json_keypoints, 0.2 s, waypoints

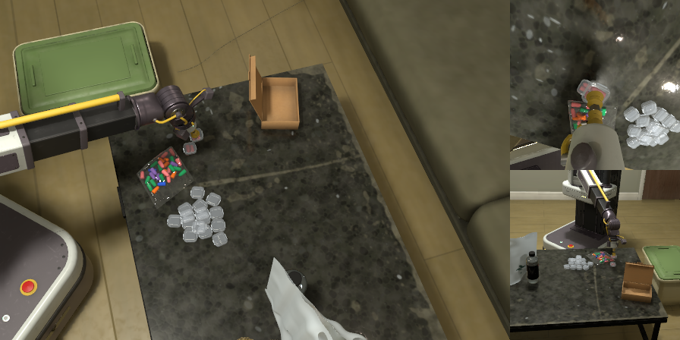R 451 591 88, 14 22 -97, 99 -7 13, 0. Camera 917 -32 1359, -19 42 -89, 88 47 4
{"arm": {"points": [433.6, 564.4, 203.9, 440.9, 591.3, 86.7, 460.6, 590.0, 89.4]}}

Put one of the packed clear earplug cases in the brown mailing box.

{"arm": {"points": [492.5, 600.0, 223.5, 499.9, 626.8, 106.4, 519.6, 625.5, 109.0]}}
